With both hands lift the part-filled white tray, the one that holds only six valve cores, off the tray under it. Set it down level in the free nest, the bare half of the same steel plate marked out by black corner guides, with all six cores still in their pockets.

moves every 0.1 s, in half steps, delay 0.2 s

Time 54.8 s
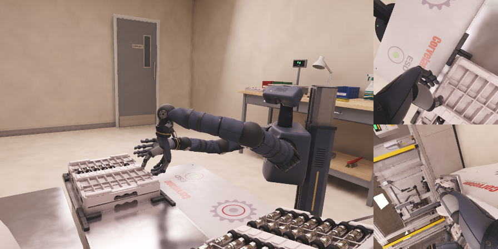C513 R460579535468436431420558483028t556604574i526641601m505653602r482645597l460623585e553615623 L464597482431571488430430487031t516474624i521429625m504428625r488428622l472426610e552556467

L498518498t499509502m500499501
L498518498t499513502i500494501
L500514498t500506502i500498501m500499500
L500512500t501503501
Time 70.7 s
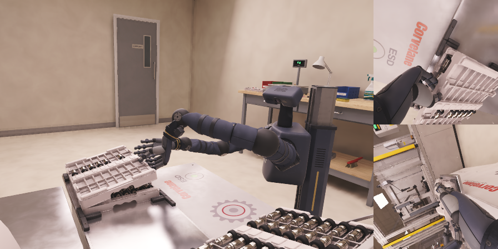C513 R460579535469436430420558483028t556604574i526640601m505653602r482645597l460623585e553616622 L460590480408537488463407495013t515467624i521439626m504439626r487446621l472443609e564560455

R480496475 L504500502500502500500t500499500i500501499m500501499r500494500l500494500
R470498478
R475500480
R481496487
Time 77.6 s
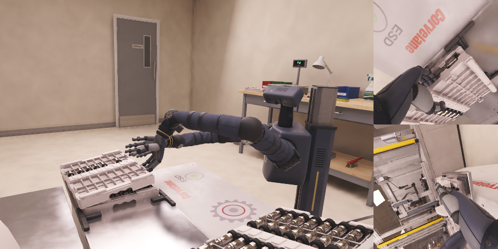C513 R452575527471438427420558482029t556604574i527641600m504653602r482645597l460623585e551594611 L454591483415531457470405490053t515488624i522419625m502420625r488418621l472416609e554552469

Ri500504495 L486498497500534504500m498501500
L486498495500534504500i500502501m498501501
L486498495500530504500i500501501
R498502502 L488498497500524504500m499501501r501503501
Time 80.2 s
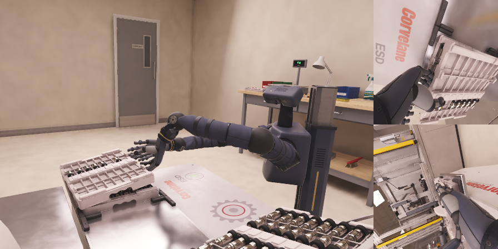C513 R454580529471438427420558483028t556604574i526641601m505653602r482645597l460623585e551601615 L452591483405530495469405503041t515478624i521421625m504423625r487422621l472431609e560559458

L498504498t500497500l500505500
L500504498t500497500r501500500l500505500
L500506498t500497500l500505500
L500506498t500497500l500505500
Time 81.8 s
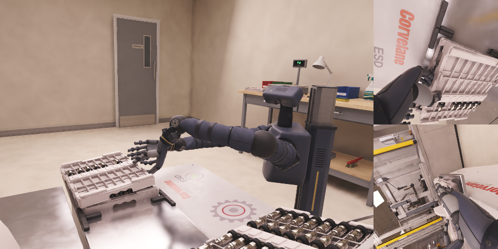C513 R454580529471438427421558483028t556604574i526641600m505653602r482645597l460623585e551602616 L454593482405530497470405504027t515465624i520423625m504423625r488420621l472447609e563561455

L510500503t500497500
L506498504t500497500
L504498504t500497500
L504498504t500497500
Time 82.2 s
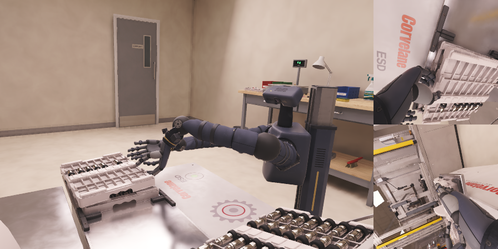C513 R454580529471438427421558483028t556604574i526641600m505653602r482645597l460623585e551602616 L456594482404530499470405504024t515461624i521421625m504422625r488420621l472447609e565563453

L504498504t500500499i500501500m500501500l499490501
Lt500495498i500505500m500503500r500501500l501478500
Lt501488495i500509499m500504499r500502500l501480500
Lt502484493i500511499m500505499r500502500
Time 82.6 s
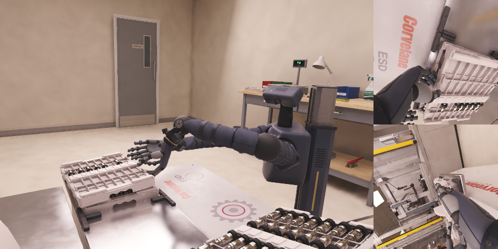C513 R454580529471438427421558483029t556604574i526641600m505653602r482645597l460623585e551602616 L457593482404530499470405504022t515458624i521420625m504422625r488420621l472444609e565563453

Lr500502500
Lt501492496i500510498m500503499r500502500l500501500
Lt500494497r500502500
R502498500 Lt500495498m500501500r500502500
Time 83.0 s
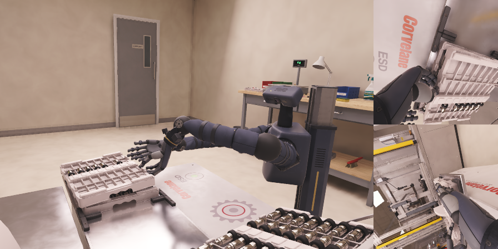C513 R454580529471438427421558483029t556604574i526641600m505653602r482645597l460623585e551602616 L457594483404530499470405504008t516448620i521423625m504428624r488423621l472425609e565563453

R504498500 Lt501494498r500502500
Lr500502500
Lt501493497m500501500r500502500
Lt501492497i499511499m500502500r500502500l500501500
Lr500502500
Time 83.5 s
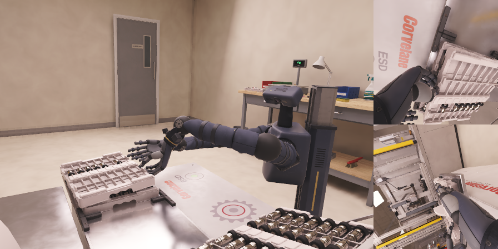C513 R454580529471438427421558483029t556604574i526641600m505653602r482645597l460623585e551602616 L457594483404530499470405504008t516449621i521424625m504429624r488425621l472426609e565563453

L498500502t500496498i500506499m500501499r500501500
L492500501500498504500t500501500i500500499m500500499r500499500l500499500
L488498501502498504500t500502500i500499500m500498500r500497500l500498500
L490496501t500504500i500498500m500497500r500495500l500496500
L488496499500502498500t500504500i500497500m500496501r500495500l500495500
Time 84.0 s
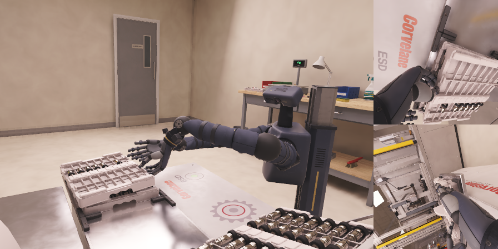C513 R454580529471438427421558483029t556604574i526641600m505653602r482645597l460623585e551602616 L457594483404529498471404504009t516449621i521423625m504428624r488427621l472427609e565563453

L486494497502504496500t499515502i500493500m500492501r500492500l500492500
L482492497502506496500t499526503i500489500m500488502r500492500
L480494495502506494500t499525503i500490500m501488502r500496500
L480498495502506494500t500517502i500491500m501491502r500501500l500501500
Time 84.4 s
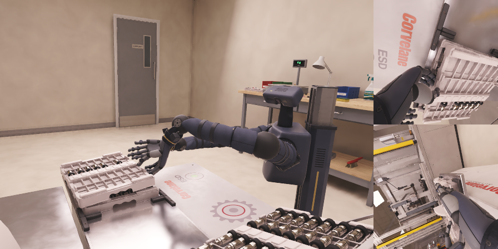C513 R455580529471438427421558483029t556604574i526641600m505653602r482645597l460623585e551602616 L455592483405531501469405503026t515459622i521416625m504421624r488419621l472419610e563561455

L484498497502506494500m500499500r500505500l500503500
L486500499504506494500t500504500r500506500l500503500
L486502501504506494500i499495499l500502500
L490502501m500502500
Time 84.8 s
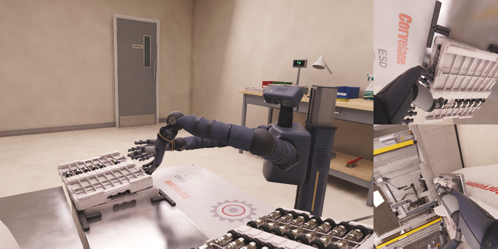C513 R454580529471438427421558483029t556604574i526641600m505653602r482645597l460623585e551602616 L452591482406535505466406503055t515480625i522410626m504412626r488419621l472419610e561560457

Li498496499m500503500
Li498498500
L496504502t500497500i499499500m500501500r500504500l500503500
Li499500500m501500500r500505500l500504500
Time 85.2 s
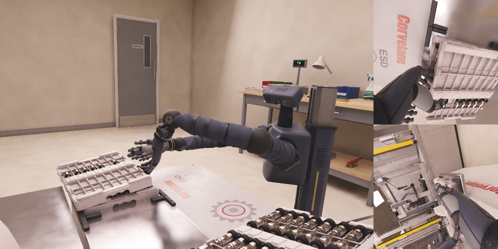C513 R454580529471438427421558483029t556604574i526641600m505653602r482645597l460623585e551602616 L450590482408537508463407503057t515483624i521409625m504412625r488423621l472421610e559560459

Ri500500499 Lt500497500m500499500
Lt500497500i500501500r500505500l501504500
Ri500500499 Lt500497500r500505500l501504500
Ri501504495 Lt500497500l500504500
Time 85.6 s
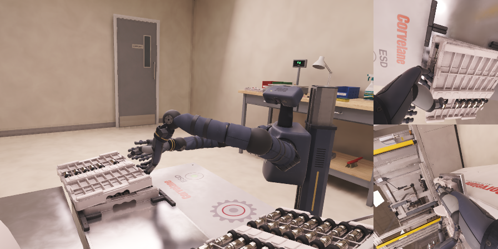C513 R454580529471438427421558483028t556604574i526640601m505653602r482645597l460623585e551602616 L450590482408537508463407503054t515480624i521410625m504412625r488427621l472424610e559560459

Lt500497500r500504500l500504500
Lt500497500i499500500r500504500l500505500
Lt500497500r500504500l500505500
Lt500497500r500504500l500505500
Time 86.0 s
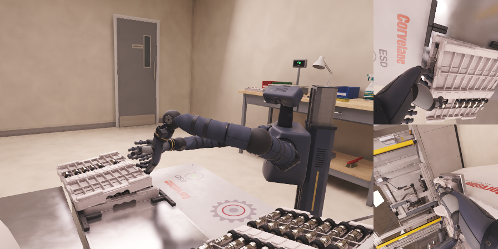C513 R454580529471438427421558483028t556604574i526640601m505653602r482645597l460623585e551602616 L450590482408537508463407503051t515477624i522410625m504412625r488432621l472429610e559560459

L498504502t500497500r500504500l500506500
Lt500497500r500504500l500506500
Lt500496500r500504500l500506500
Lr500504500l500506500
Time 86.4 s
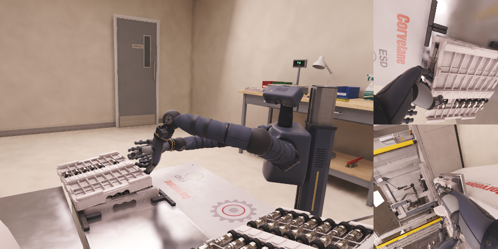C513 R454580529471438427421558483028t556604574i527640601m505653602r482645597l460623585e551602616 L450591482408537508463407503047t515473625i521410625m504412625r488438621l472436610e559560459

Lt500497500r500504500l500506500
Lt500497500r500505500l500506499
Lt500497500r500505500
Lt500496500r500505500
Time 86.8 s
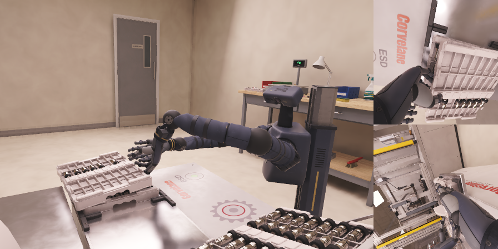C513 R454580529471438427421558483028t556604574i527641601m505653602r482645597l460623585e551602616 L450591482408537508463407503043t515469625i521410625m504412625r488443621l472444610e559560459

Lt499496500
Lt499496500
Lt500496500
Lt500496500
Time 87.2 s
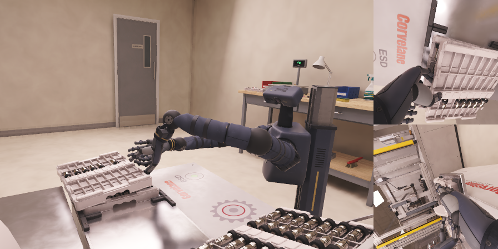C513 R454580529471438427421558483028t556604574i527641601m505653602r482645597l460623585e551602616 L450591482408537508463407503038t515464625i521410625m504412625r488449622l472447609e559560459

Lt500496500
Lt500496500
Lt500498499i500503500m500501500r499483502l498484502
Lt501493497i499507501m500503500r500468500l501468500
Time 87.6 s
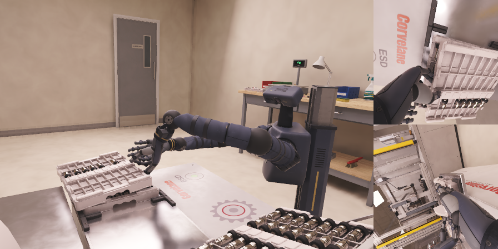C513 R454580529471438427421558483028t556604574i527641601m505653602r482645597l460623585e551602616 L450591482408537508463407503034t515460625i521410625m504412625r488449622l472447609e559560459

Lt502486493i499511500m500505499
L498502500500500500500t502482492i499512500m500506500
Lt501487494i500510500m500504500
L498498502t501493497i500508500m500504500r500501500l500501500
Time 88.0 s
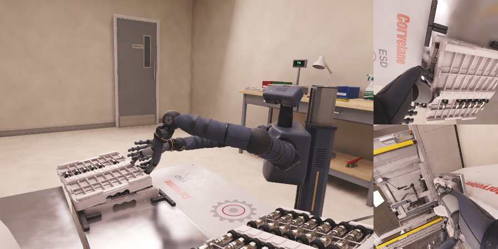C513 R454580529471438427421558483028t556604574i527641601m505653602r482645597l460623585e551602616 L450591482408537508463407503022t516452622i521414626m504415625r488422622l472420610e559560459

Lt500495498i500508499m500505499r500503500
hold
Lt500494497i500508499l500501500
Lt500492497m500506499r500502500l500502500
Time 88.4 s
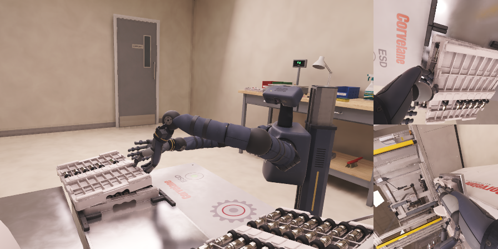C513 R454580529471438427421558483028t556604574i527641601m505653602r482645597l460623585e551602616 L450591482408538508463407503009t517443618i521420625m504418625r488420622l473417609e559560459

Ll500502500
Li500508500l500502500
hold
Li500509499m501507499
L500496500
L500492498502502498500
L502490496504504496500
L506488496504504494500t500498499i500504500m500504499
L512488495502504496500t500497499
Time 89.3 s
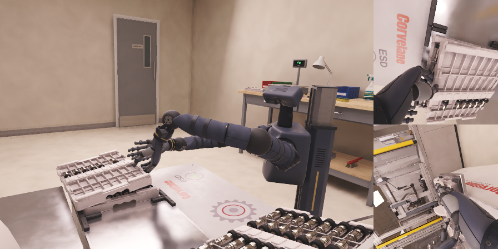C513 R454580529471438427421558483028t556604574i527641600m505653602r482645597l460623585e551602616 L450590482408538509462407502009t517443619i521421625m504418625r488421622l473420609e559560459

L516488495502504498500t501494497i500506500m500504499
L516492499502504498500t501491495i500507499
L516494503t501489494i500509499
R500498502 L516496505m500504499
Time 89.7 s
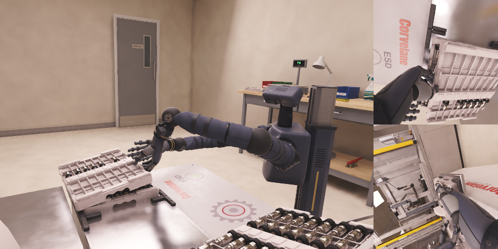C513 R454580529471438427421558483028t556604574i527641600m505653602r482645597l460623585e551602616 L452588481409540512460408502009t517444620i521420625m504419625r488421622l473420609e559560459

L514496505t501490495m500505499r500501500
L512498505
L510498505500500498500i499509499
L508496505
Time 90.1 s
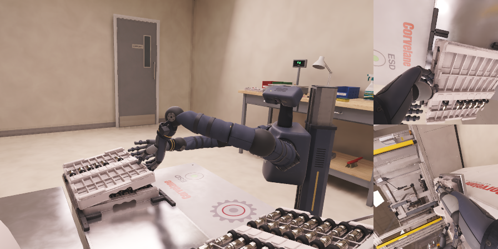C513 R454580529471438427421558482028t556604574i527641600m505653602r482645597l460623585e551602616 L455588482410540514460409502009t517443619i521420625m504419625r488422622l473420609e561560457

L508496505
L506498504
L506498504
hold
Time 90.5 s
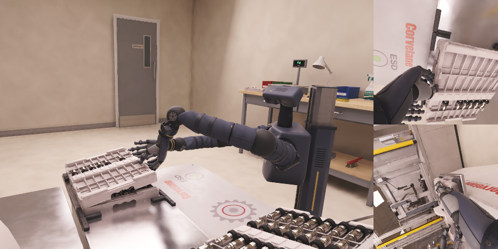C513 R454580529471438427421558483029t556604574i527641600m505653602r482645597l460623585e551602616 L456588482410541513459409502009t517443620i521420625m504419625r488422622l473420609e562560456

Lt501489494
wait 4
R504496502
hold
hold
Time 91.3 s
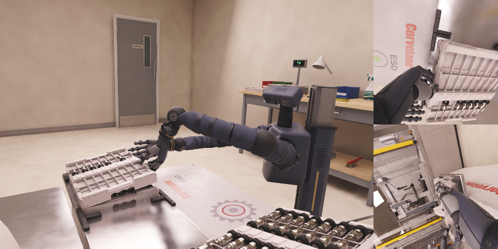C513 R454580529471438427421559483029t556604574i527641600m505653602r482645597l460623585e551602616 L456588482410541514459409502009t517443620i521420625m504419625r488422622l473420609e562560456

hold
R498498498 Lt502481488i500514498m500507499
R494498496 L502496504t502484491i500511499m500505500
R492498495 L502498502500500500500t501495498i500504500m500502500
R490496495 Lt500502501i499499500m500499500r500499500l500499500
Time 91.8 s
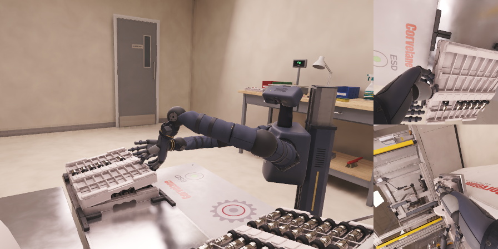C513 R454580529471438427421559483029t556604574i527641600m505653602r482645597l460623585e551602616 L456588482410541514459409502008t517443620i521420625m504419625r488422622l473420609e563560456

R490496497502500498500 Lt500503501i499498500m500498500r500497500l500497500
R492496497 Lt500501500i500501500m500500499r500499500l500499500
Lt500502500i500501500m500499500r500498500l500498500
L500498500t499511502i500495500m500494500r500494500l500494500
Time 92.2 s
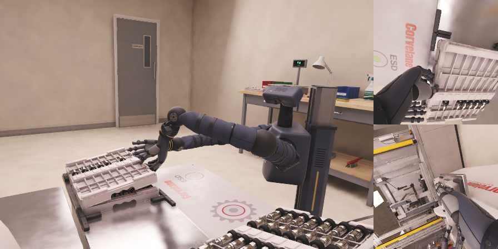C513 R451580528470439426421559483029t556604574i527641600m504654602r482645597l460623585e551595611 L457588483410541514459409502013t517445620i521417625m504417625r488421622l472418609e563560456

Lt498531504i500487500m500488501r500489500l501492500
Lt499529504i500487499m500491500r500493500l501496500
Lt499528502i500492499m500497500r500499500l501500500
Rm502498503 Lt499517500i500502500m500503500r500504500l499502500
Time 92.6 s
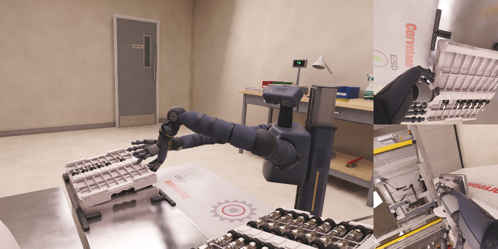C513 R451580528470439426422560483029t556604574i527641600m503655600r482645597l460623585e551595611 L456588483410541514459409502031t516457623i521411626m504411625r488415622l472412609e562560456

Rm502497504 Li500507501m500505500r500506500l499503500
Li500509501m500506500r500506500l499502500
Ri500500499m502497503 Lt500502500i500508500m500507500l500503500
Li500506500m500507500l500503500
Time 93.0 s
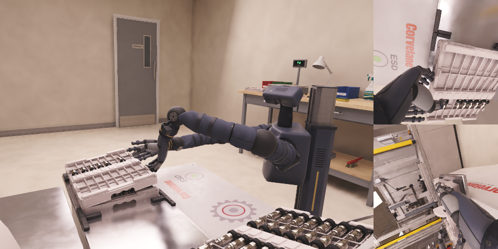C513 R451580528470439426422560483030t556604574i527641600m503655600r482645597l460623585e551595611 L456588483410541514459409502060t515485624i521408626m504411625r488416622l472414609e562560456

Ri500500499m502497503 Li500505499m500506500
Ri500504495m502497504
Lm499503500
Rm501497503 Li500501500m499503500
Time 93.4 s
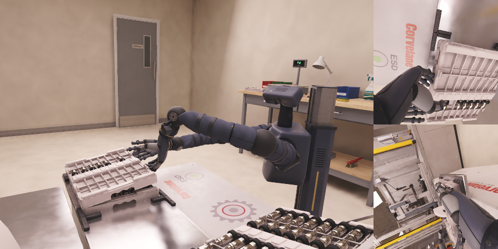C513 R451580527470439426421560483028t556604574i526639603m504654601r482645597l460623585e551595611 L456588483410541514459409502055t515486624i521415625m504417625r488419622l472417609e562560456

hold
Li500500501
hold
Rm500498502
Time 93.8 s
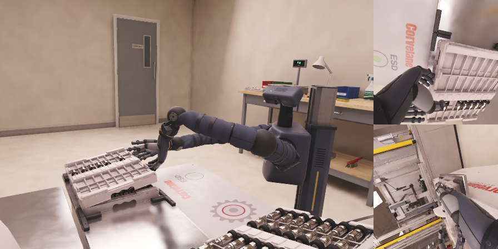C513 R451580527470439426421559483028t556604574i526640601m505652603r482645597l460623585e551595611 L456588483410541514459409502053t515486624i521417625m503420626r488419622l472417609e562560456

Li500502500
L502500502i500503499m501502499
R502500502m500498502 Li500503500
L504498502
R500498502
R500494502m500499502 Li500502500m501500500
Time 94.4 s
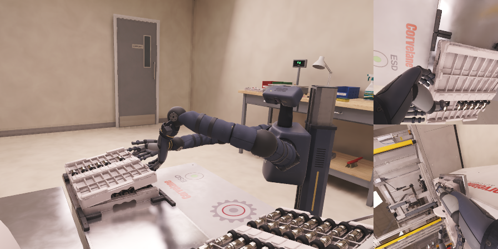C513 R451580528470439426421559483028t556604574i526640601m505652603r482645597l460623585e551595611 L457588483410541514459409502052t515486624i521419625m504421625r488419622l472417609e563560456

R502490500498500502500m500499502 L502498502m500499501
R502488500m500500501 L502500502
R500488500m501499501 L500502502i500502499
R500488502498500502500 L498506500492500503500i500500499
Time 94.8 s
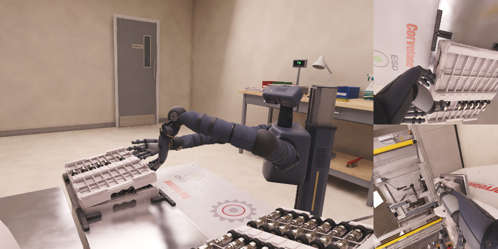C513 R451579528470439427421559483028t556604574i526641601m504653602r482645597l460623585e551595611 L457588483410541514459409502051t515486624i521420626m505420625r488419622l472417609e563560456

R502490502 L496508502482496505500i500499500
Rm502498502 L492506501482488507500
L490506499490480507500e489496509
L486506497497472510500
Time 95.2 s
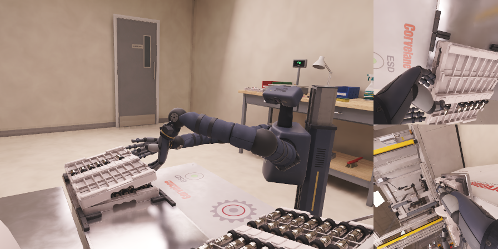C513 R451577528471438427421558482029t556604574i526641601m503654601r482645597l460623585e551594611 L456590483408539508462408508051t515486624i521420625m504420626r488419622l472417609e563560456

R500498500m502497503 L484506497499468512500
Rm503497504 L484502499501468510500
L486498499503470510500
L494498500502480506500
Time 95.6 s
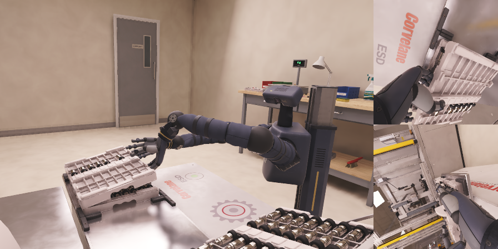C513 R451577528471438427421558482029t556604574i526641601m503654601r482645597l460623585e551594611 L453591481406532487467406503052t515486624i521420625m504420626r488419622l472417609e560558459

hold
Rm503497503 L500500500m500499500
hold
Rm502498502
Rm502497503
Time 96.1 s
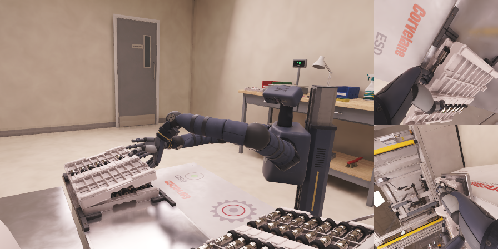C513 R451577528471438427421558482029t556604574i526641601m504654602r482645597l460623585e551594611 L451590481407529477470405498051t515486624i521420625m504420626r488419622l472417609e558556462

L496500500498494502500
L486500503499484508500
L478502506501476512500m499498500
L474504506501472516500
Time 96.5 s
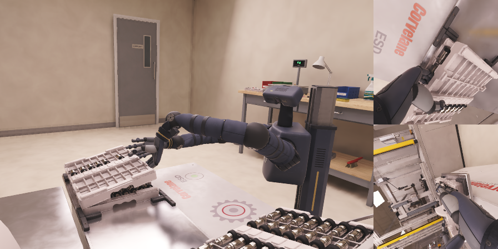C513 R451577528471438427421558482028t556604574i526641601m505653602r482645597l460623585e551594611 L451590481408528473472404498051t515486624i521420625m504421625r488419622l472417609e557556463

Rm501498502 L472504504497474518500
Rm499502498 L472502500497480518500
Rm498502498 L474504496497486516500
Rm498502498 L477506492495492514500m500497499
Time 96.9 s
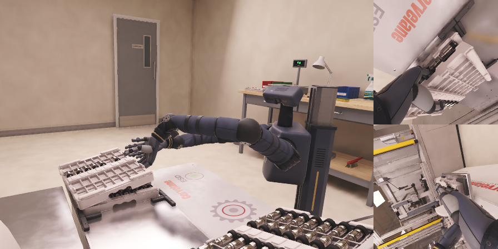C513 R451576528471438427421558482027t556604574i526641601m506651605r482645597l460623585e551594611 L445590481412517456484402494051t515486624i521420625m504421625r488419622l472416609e552554469

L483508493495498510500t500495500i500505500m500505500r499505500
L492510495496500506500
L494512494i500505500m500504500r500505500
L498510496498498504500t500496500i500505500m500505500r500505500l500501500
